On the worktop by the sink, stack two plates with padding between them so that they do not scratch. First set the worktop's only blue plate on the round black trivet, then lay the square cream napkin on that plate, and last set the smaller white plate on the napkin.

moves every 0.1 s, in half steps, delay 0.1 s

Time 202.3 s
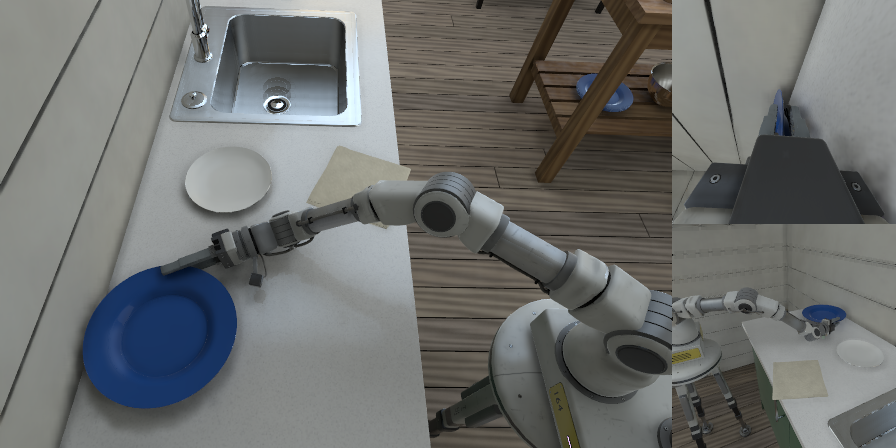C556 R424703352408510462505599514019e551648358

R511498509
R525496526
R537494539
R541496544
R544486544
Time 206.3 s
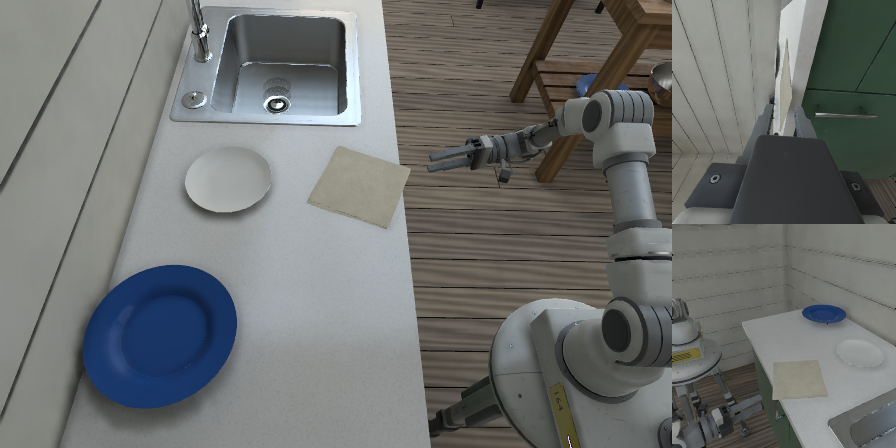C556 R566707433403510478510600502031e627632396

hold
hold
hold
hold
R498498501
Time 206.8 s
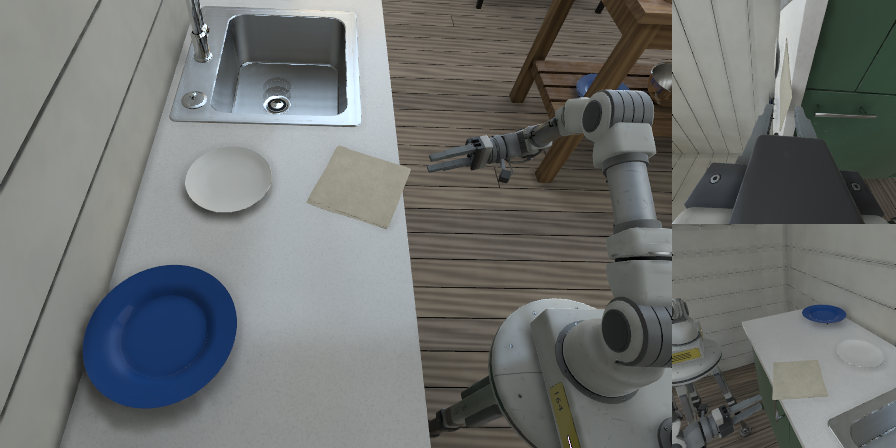C556 R566707433403510478510599502031e627632396

hold
hold
hold
R486510496
R471518491
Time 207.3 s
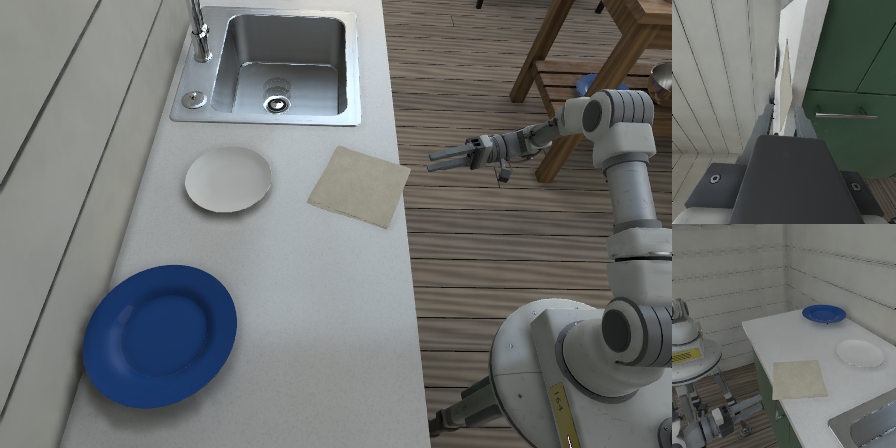C556 R566707433403510478510599502031e627632396

R461518489500502500500
R461512489
R460506490
R460504490e472500498
R469502492
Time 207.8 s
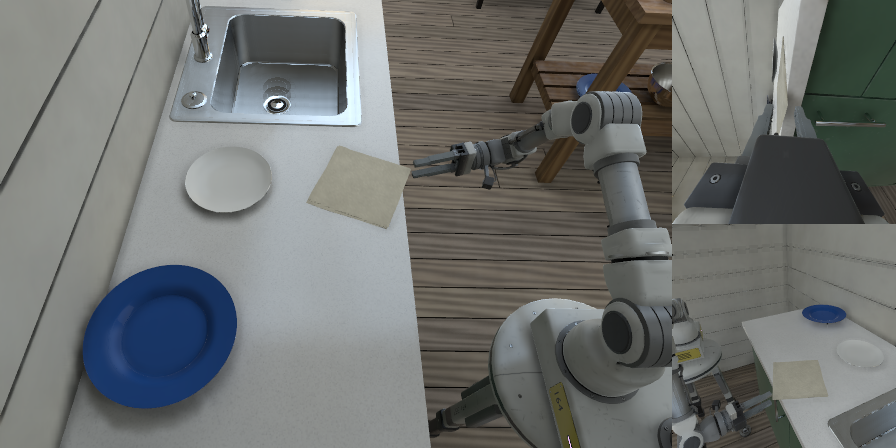C556 R556711431403510479510599502031e623634397

R476500494
R487500498
hold
hold
R500500500500500500469
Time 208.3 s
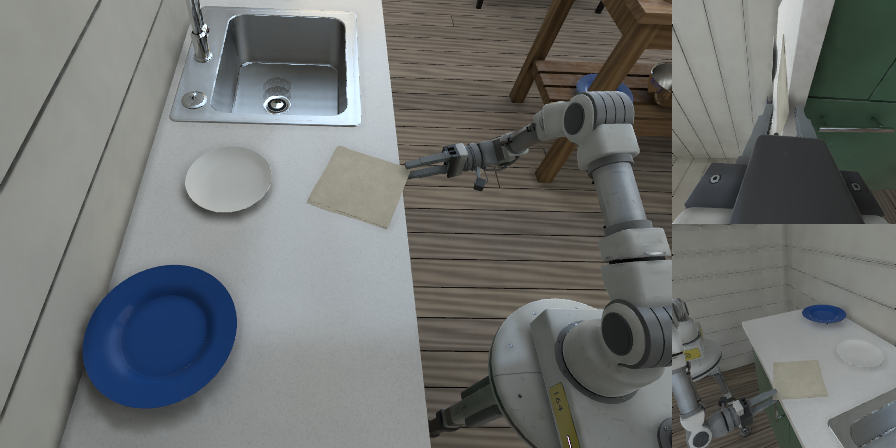C556 R551711430403510479510599502031e619633396

hold
hold
hold
hold
hold
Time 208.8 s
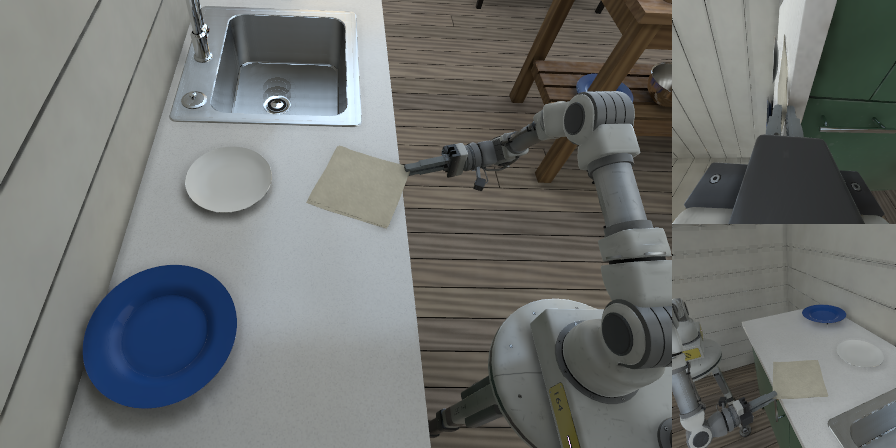C556 R551710430403509479509600502006e619633396

R501502502500500497500
hold
hold
hold
R500480500
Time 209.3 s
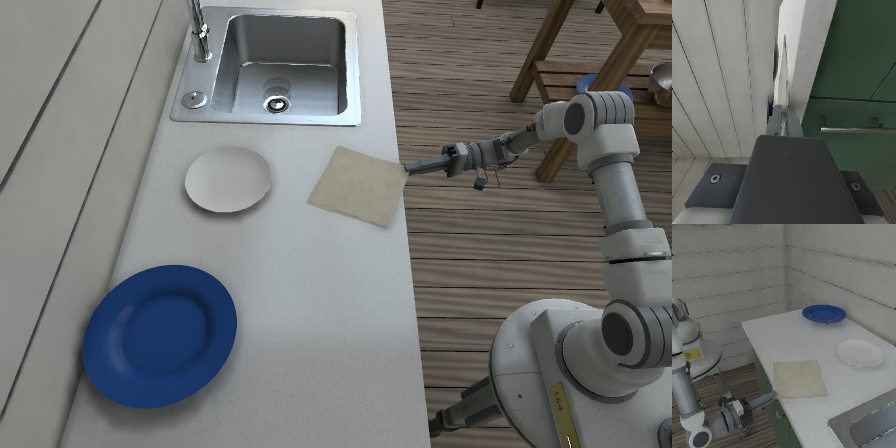C556 R551710430403510478509600502006e619633396

R497452500500502497500
R480422499500506494500
R465410496499510493500
R456402496498510491500
R455400497498512491500
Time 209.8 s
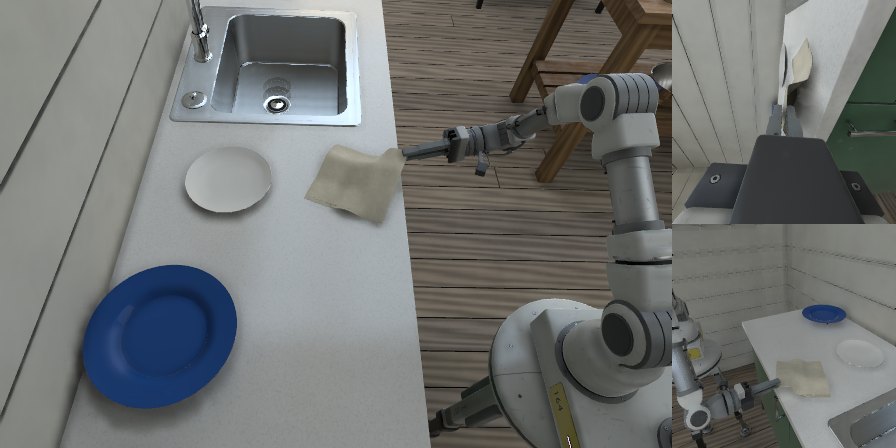C556 R546694429402514484514599501006e618620390

R455402497498512491500
R454400496496514493500
R454400496498514491500
R454402496498514491500
R450404491499514493500
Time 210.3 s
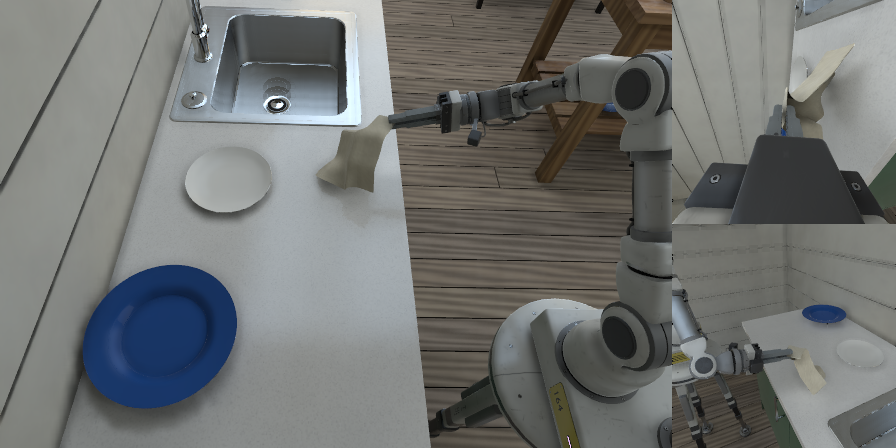C556 R534668429403522495522597497006e614598373

R447408485499516493500
R443414475498520491500
R440420465498522491500
R435432453498524491500
R433446445499526493500
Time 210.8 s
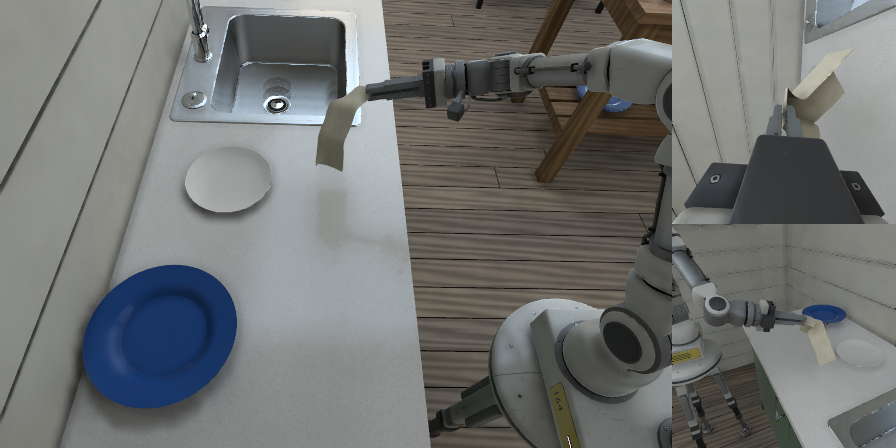C556 R519645422405529511529595491006e611583352

R432462435499528493500
R428474427499528493500
R427484429498528491500
R425490433496526490500
R421492434497524487500
